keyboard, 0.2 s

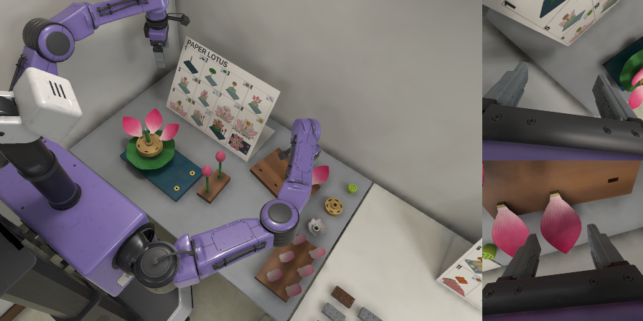R 302 1003 649, 24 95 20, -65 1 76, 69. L -219 827 938, 0 100 0, 0 0 -100, 94. Base. Camera 1085, 6 85 52, 100 -7 0

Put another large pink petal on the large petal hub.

R> f9
